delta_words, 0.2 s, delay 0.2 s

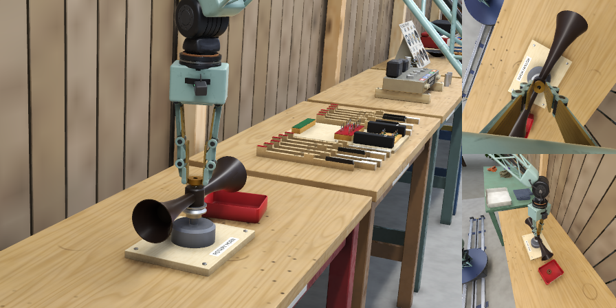R -53 478 1627, 0 100 1, -100 0 7, 32. Camera 1514, 1 26 97, 100 -5 0

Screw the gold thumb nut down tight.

R right 1 near 2 tipnear 1 cw 38 close 12
